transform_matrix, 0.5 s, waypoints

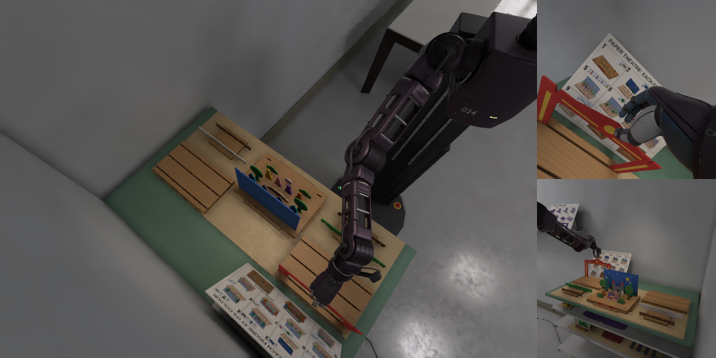R 682 -252 1093, 7 -2 -100, 94 -34 7, 17, tips 12 25 104, 20 54 105, 5 54 105, -8 34 55, -18 33 50. Base. Camera 773 -382 1953, -40 -14 -90, -33 94 0
matrix: 0.342 0.937 0.067 0.682 0.940 -0.341 -0.021 -0.252 0.003 0.070 -0.998 1.093; gripper: 0.017; thumb: 0.012 0.025 0.104; index: 0.020 0.054 0.105; middle: 0.005 0.054 0.105; ring: -0.008 0.034 0.055; little: -0.018 0.033 0.050
base: 0.000 0.000 0.000

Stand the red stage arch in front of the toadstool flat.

matrix: 0.342 0.939 0.049 0.687 0.940 -0.341 -0.017 -0.255 0.001 0.052 -0.999 1.048; gripper: 0.007; thumb: 0.012 0.030 0.104; index: 0.020 0.048 0.105; middle: 0.005 0.048 0.105; ring: -0.008 0.034 0.056; little: -0.018 0.033 0.049
